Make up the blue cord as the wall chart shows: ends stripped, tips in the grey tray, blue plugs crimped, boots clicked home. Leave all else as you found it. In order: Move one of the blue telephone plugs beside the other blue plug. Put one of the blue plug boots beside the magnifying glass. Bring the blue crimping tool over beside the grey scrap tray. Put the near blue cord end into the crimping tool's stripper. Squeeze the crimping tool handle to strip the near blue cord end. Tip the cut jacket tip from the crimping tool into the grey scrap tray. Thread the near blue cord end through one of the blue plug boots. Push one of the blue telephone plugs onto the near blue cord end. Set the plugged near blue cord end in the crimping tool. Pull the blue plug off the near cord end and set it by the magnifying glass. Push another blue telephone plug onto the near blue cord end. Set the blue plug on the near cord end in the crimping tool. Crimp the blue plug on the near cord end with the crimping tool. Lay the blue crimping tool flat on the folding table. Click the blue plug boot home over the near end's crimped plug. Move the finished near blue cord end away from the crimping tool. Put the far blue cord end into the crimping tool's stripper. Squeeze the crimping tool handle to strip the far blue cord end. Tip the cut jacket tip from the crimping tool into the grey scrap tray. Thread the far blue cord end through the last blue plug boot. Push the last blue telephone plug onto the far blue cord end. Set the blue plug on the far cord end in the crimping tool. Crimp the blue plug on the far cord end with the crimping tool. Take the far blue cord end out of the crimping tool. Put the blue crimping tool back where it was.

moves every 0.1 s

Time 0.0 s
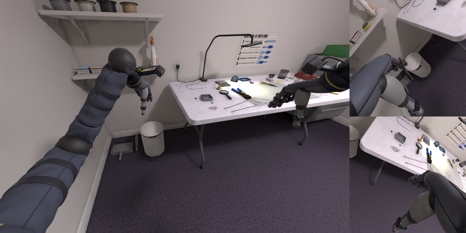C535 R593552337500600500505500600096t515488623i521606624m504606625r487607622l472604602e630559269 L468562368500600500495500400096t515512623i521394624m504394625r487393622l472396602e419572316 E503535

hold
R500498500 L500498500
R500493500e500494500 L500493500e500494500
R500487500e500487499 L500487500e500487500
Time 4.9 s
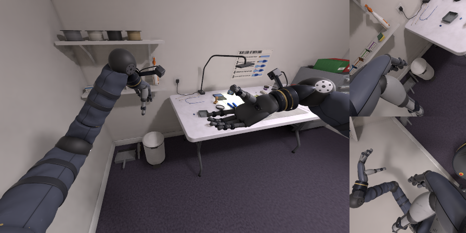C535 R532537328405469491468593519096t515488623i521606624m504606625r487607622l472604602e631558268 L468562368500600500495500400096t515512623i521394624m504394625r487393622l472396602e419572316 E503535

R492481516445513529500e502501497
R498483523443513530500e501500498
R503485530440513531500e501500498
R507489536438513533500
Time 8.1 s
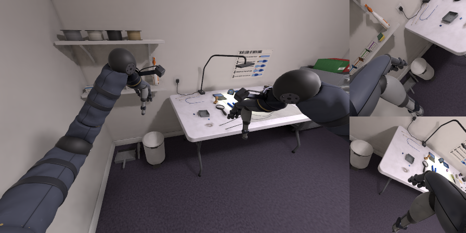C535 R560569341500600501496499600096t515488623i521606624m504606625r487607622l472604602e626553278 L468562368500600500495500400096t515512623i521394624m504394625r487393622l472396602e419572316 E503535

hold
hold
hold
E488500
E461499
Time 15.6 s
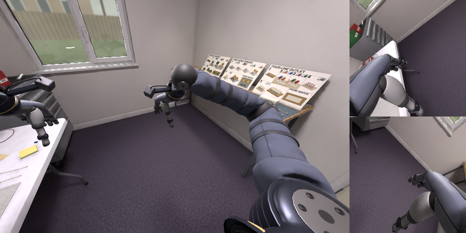C535 R488569356500600500441500581096t515488623i521606624m504606625r487607622l472604602e579553338 L396562326500600500552500415096t515512623i521394624m504394625r487393622l472396602e387572252 E468534

B575500500
B575500498
B575500499
B575500500
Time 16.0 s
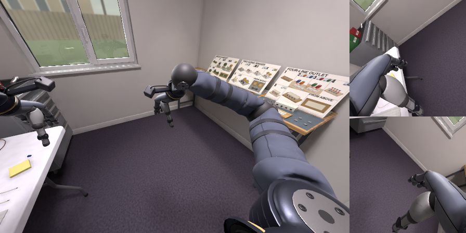C535 R488569356500600500441500581096t515488623i521606624m504606625r487607622l472604602e579553338 L396562326500600500552500415096t515512623i521394624m504394625r487393622l472396602e387572252 E468534

B574500499
B572500499
B570500500
B569500500
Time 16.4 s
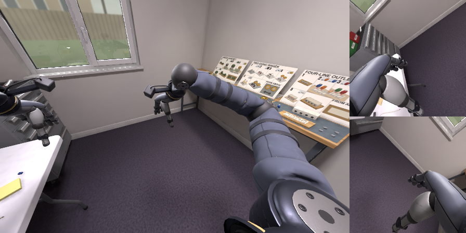C535 R488569356500600500441500581096t515488623i521606624m504606625r487607622l472604602e579553338 L396562326500600500552500415096t515512623i521394624m504394625r487393622l472396602e387572252 E468534

B568500499
B566500499
B563500500
B560500500
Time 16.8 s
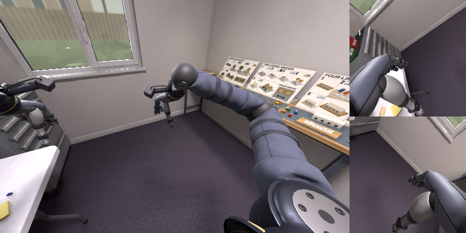C535 R488569356500600500441500581096t515488623i521606624m504606625r487607622l472604602e578553338 L396562326500600500552500415096t515512623i521394624m504394625r487393622l472396602e387572252 E468534

B558500500
B556500500
B553500500
B549500499
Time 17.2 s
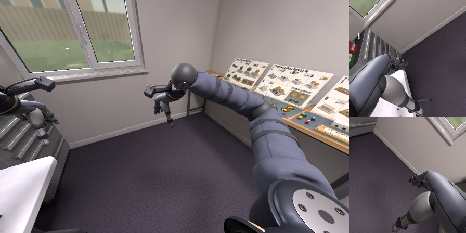C535 R488569356500600500441500581096t515488623i521606624m504606625r487607622l472604602e578553339 L396562326500600500552500415096t515512623i521394624m504394625r487393622l472396602e387572253 E468534

B546500499
B543500500
B539500500
B535500500
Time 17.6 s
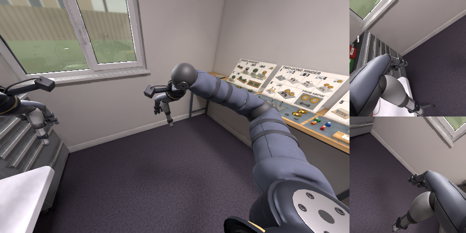C535 R488569356500600500441500581096t515488623i521606624m504606625r487607622l472604602e578553339 L396562326500600500552500415096t515512623i521394624m504394625r487393622l472396602e386572253 E468534

B532500500
B528500500
B524500500
B520500500
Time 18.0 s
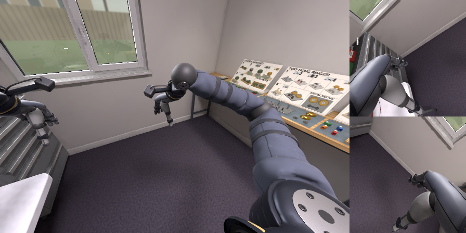C535 R488569356500600500441500581096t515488623i521606624m504606625r487607622l472604602e577553340 L396562326500600500552500415096t515512623i521394624m504394625r487393622l472396602e386572254 E468534

B516500500
B511500500
B507500500
B504500500
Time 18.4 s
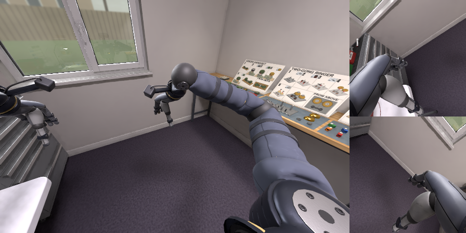C535 R488569356500600500441500581096t515488623i521606624m504606625r487607622l472604602e577553341 L396562326500600500552500415096t515512623i521394624m504394625r487393622l472396602e385572255 E468534

B503500505
B507500514
B513501525
R497501501 B518501536
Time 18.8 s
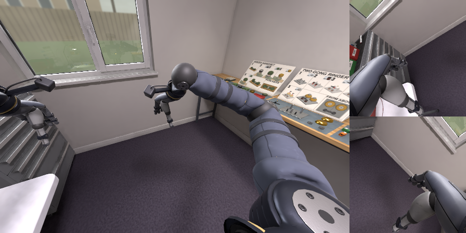C535 R487569356499600501441499581096t515488623i521606624m504606625r487607622l472604602e578553340 L396562326500600500552500415096t515512623i521394624m504394625r487393622l472396602e386572257 E468534

R496501501499499499500 L496502501 B523501545
B529502553
L499500499 B533502561
B536502567
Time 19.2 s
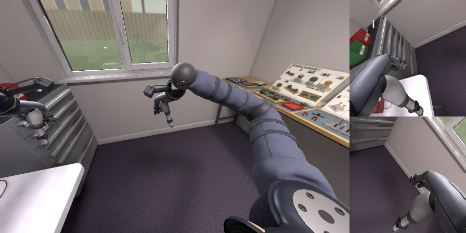C535 R487569356500600500440500580096t515488623i521606624m504606625r487607622l472604602e580553338 L396562326500600500552500415096t515512623i521394624m504394625r487393622l472396602e387572256 E468534

B538503572
R499500500 L499500499 B540503576
R498500499 B541503577
L499500499 B541503577
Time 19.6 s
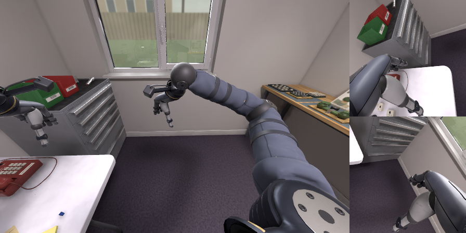C535 R487569356500600500440500580096t515488623i521606624m504606625r487607622l472604602e581553337 L396562326500600500552500415096t515512623i521394624m504394625r487393622l472396602e387572257 E468534

B539503576
B538503572
B535503567
B532502560
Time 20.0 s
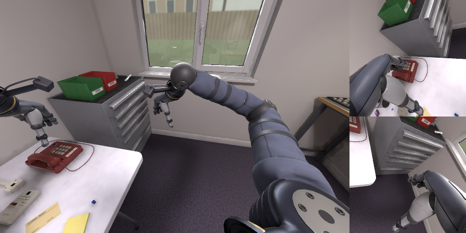C535 R487570356500600500440501580096t515488623i521606624m504606625r487607622l472604602e580553338 L396562326500600500552500415096t515512623i521394624m504394625r487393622l472396602e387572256 E468534

R501499499 B528502551
B523502543
R502499499 L502499500 B518501534
R502499499 B512501523
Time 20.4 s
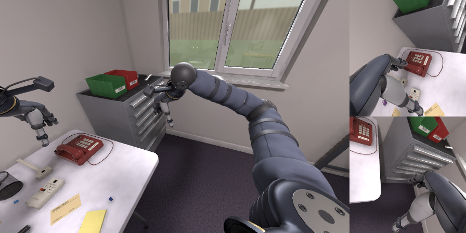C535 R488569356501600500440501580096t515488623i521606624m504606625r487607622l472604602e578553340 L396562326500600500552500415096t515512623i521394624m504394625r487393622l472396602e386572255 E468534

B506501513
R503499499 L503499500
hold
hold
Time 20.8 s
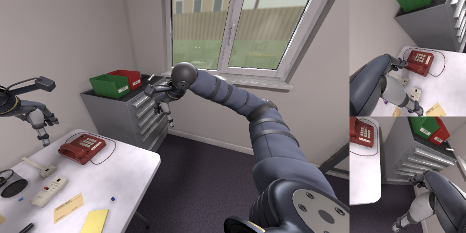C535 R488569356500600500440500580096t515488623i521606624m504606625r487607622l472604602e576553341 L396562326500600500552500415096t515512623i521394624m504394625r487393622l472396602e385572256 E468534

hold
hold
hold
hold
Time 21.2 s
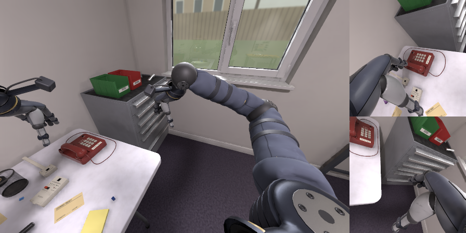C535 R488569356500600500440500580096t515488623i521606624m504606625r487607622l472604602e577553341 L396562326500600500552500415096t515512623i521394624m504394625r487393622l472396602e385572255 E468534

hold
hold
B500500500 E502500
E518501
E547503
